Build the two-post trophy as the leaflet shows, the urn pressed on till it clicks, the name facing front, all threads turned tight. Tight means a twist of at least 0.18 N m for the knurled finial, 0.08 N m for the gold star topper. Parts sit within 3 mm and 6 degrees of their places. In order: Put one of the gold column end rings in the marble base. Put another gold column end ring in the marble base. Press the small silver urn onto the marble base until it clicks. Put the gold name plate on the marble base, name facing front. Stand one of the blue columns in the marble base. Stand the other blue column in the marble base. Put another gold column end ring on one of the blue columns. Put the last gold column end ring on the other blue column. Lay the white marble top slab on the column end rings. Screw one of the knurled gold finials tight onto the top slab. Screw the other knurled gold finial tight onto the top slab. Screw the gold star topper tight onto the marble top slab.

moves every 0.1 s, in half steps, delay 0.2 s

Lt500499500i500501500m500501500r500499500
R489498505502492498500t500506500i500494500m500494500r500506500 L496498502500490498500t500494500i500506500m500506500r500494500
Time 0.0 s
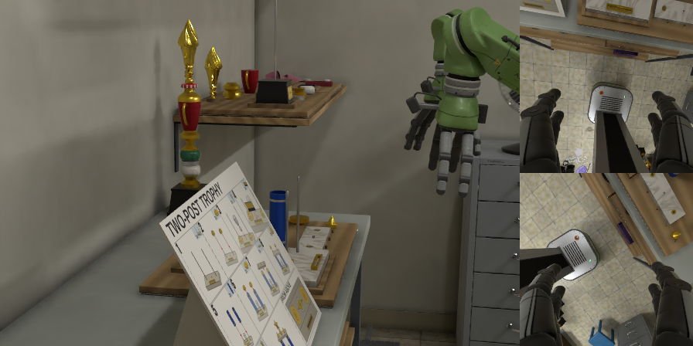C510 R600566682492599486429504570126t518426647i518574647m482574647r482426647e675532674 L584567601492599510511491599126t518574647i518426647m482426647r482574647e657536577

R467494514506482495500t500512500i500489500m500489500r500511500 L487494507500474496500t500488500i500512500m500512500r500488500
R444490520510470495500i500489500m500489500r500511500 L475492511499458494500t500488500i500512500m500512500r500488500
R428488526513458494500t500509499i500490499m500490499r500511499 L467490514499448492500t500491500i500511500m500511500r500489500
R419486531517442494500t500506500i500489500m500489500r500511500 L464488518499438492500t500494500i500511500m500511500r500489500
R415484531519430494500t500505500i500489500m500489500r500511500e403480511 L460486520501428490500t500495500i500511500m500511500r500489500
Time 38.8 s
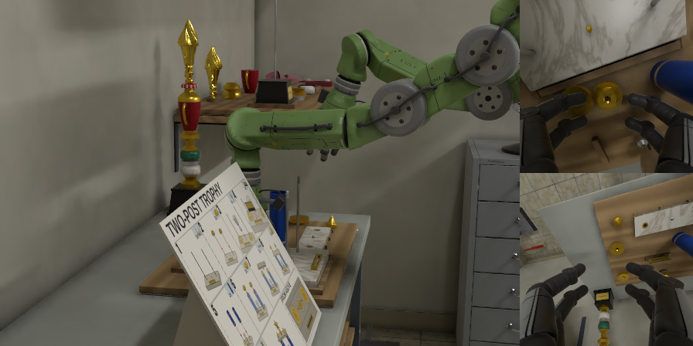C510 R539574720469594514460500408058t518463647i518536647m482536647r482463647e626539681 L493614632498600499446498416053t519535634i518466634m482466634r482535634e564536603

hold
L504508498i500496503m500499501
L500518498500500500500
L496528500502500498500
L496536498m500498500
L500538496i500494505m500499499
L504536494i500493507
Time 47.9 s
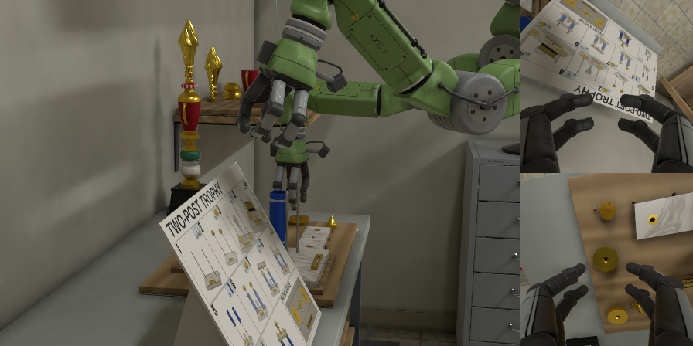C510 R520605718500600500467500406058t518463647i518536647m482536647r482463647e593535692 L500541534461591488532500405033t519525631i518475631m482476630r482524630e582529565

hold
R502500502 L502498502
R504500502 L502498504
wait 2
L502498500
hold
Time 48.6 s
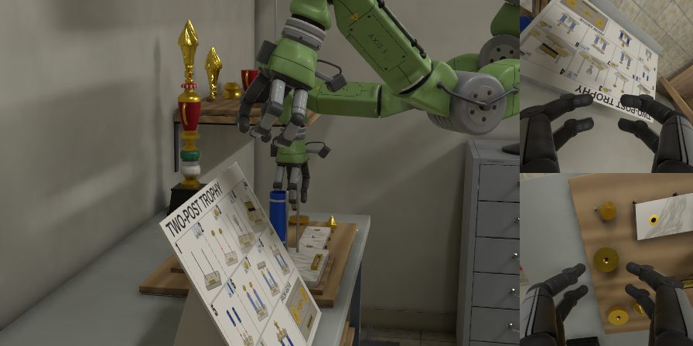C510 R521605718500600500467500406058t518463647i518536647m482536647r482463647e593535692 L500541535461591487532500405033t519525631i518475631m482476630r482524630e582529565

R502506500
R502520500
R502532500
R502534500
R502528500500502500500
R504522500
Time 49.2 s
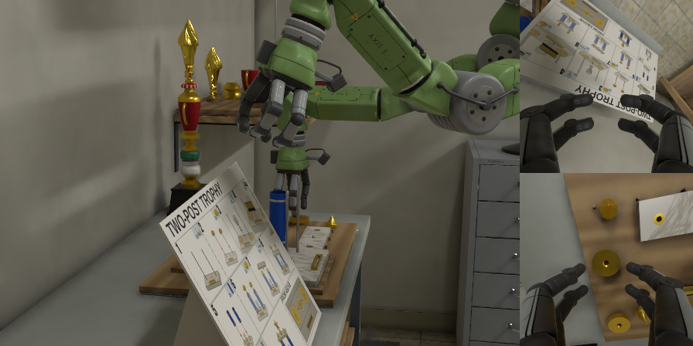C510 R521611718500600500467500406058t518463647i518536647m482536647r482463647e593536692 L500541535461591487532500405033t519525631i518475631m482476630r482524630e581529565

R504514500
R502506500
hold
hold
hold
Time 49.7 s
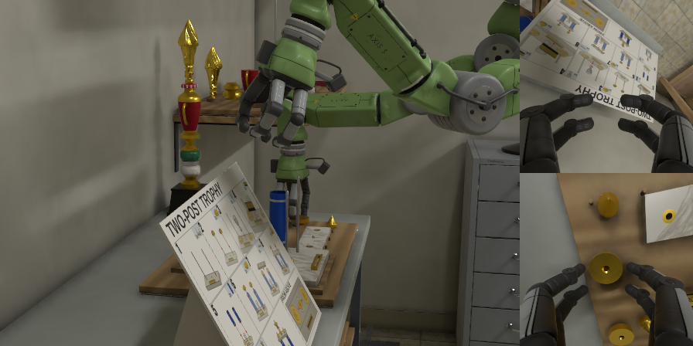C510 R521614718500600500466500406058t518463647i518536647m482536647r482463647e592537692 L500541535461591487532500405033t519525631i518475631m482476630r482524630e581529565

Rt500506500i500494500m500494500r500506500
Rt500511500i500489500m500489500r500511500
Rt500512500i500488500m500488500r500512500
Rt500502499i500497499m500497499r500503499
Rt500504498i500493498m500495498r500505498
Rt500505498i500491497m500495498r500505498
Rt500507499i500491498m500493499r500507499
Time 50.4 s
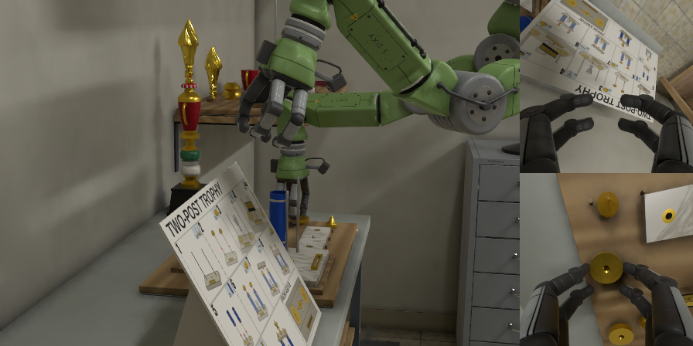C510 R521614718500600500466500406043t518470646i518530647m482527646r482473646e592537692 L500541535461591487532500405033t519525631i518475631m482476630r482524630e581529565

hold
hold
hold
hold
R504480502500502502500
R504464504502506504500
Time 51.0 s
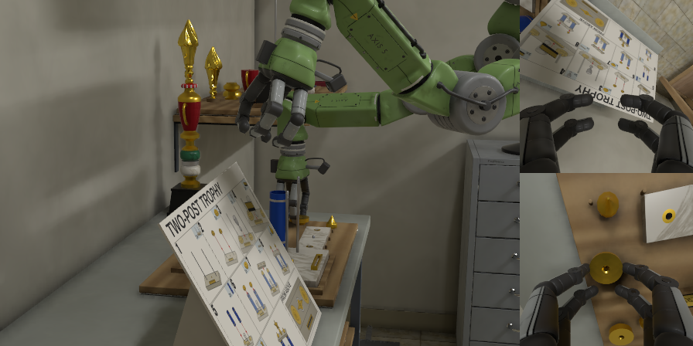C510 R521614718500600500466500406042t518471647i518529646m482520645r482480645e592537692 L500541535461591487532500405033t519525631i518475631m482476630r482524630e581529565

R506466510504518508500
R510480516506530514500
R512486520508540518500
R510486522512546520500
R510488524514548518500
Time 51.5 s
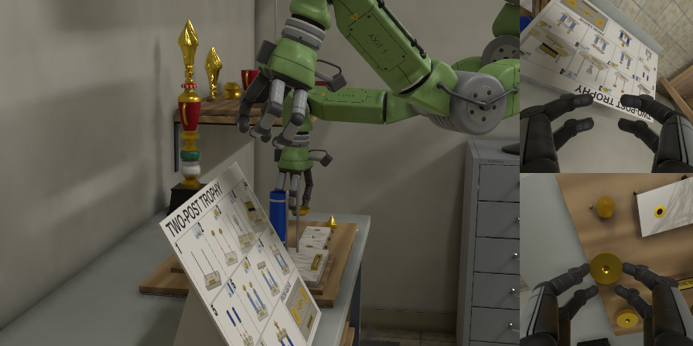C510 R522608720493600504451500413042t518471647i518529646m482520645r482480645e600540690 L500541535461591487532500405033t519525631i518475631m482476630r482524630e581529565

R512490524516550518500
R512492524518550516500
R512494524520550514500
R510494526522550514500
R510496524522550512500
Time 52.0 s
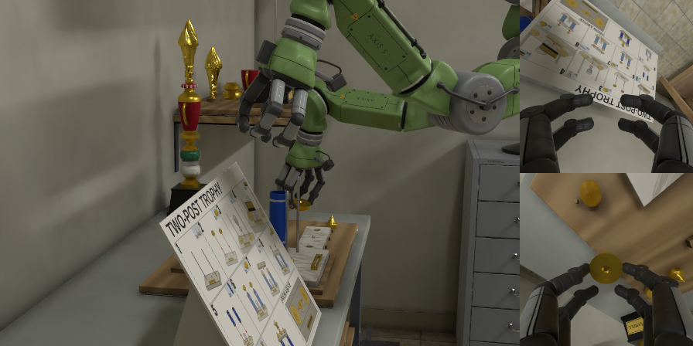C510 R524605727483596524417500444042t518471647i518529646m482520645r482480645e608545686 L500541535461591487532500405033t519525631i518475631m482476630r482524630e581529565

R510498524522548510500
R508498524522546506500
R506498522520540504500
R506500516518534502500
R508500514514526502500
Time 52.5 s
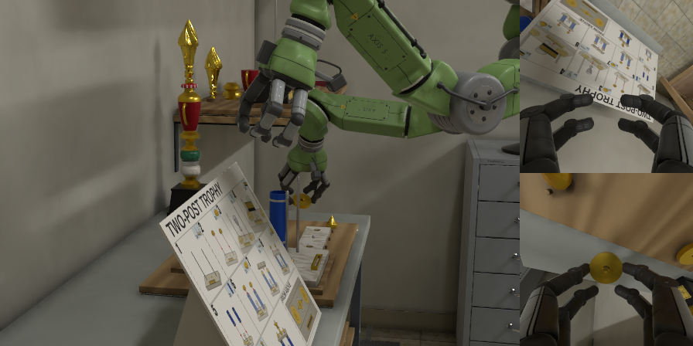C510 R527604735493586551401500487042t518471647i518529646m482520645r482480645e606546684 L500541535461591487532500405033t519525631i518475631m482476630r482524630e581529565

R506502510510520500500
R504514502512510500500
R502526496516502500500
R502534492516500500500
R500534490516500500500
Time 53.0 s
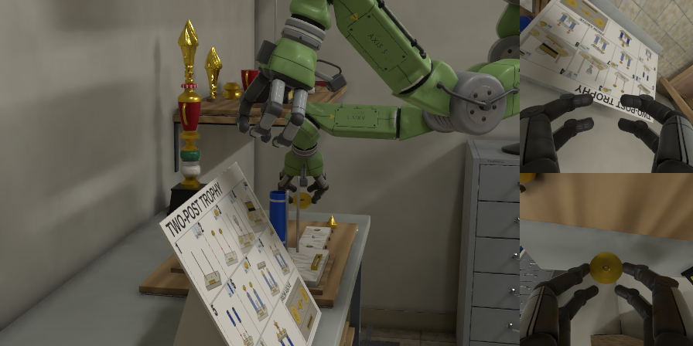C510 R528607737501580560400500503042t518471647i518529646m482520645r482480645e602547683 L500541535461591487532500405033t519525631i518475631m482476630r482524630e581529565

R500528490514500500500
R500520490510498500500
R500510486e494496494
R500502482e494494494
R500496484e494496494
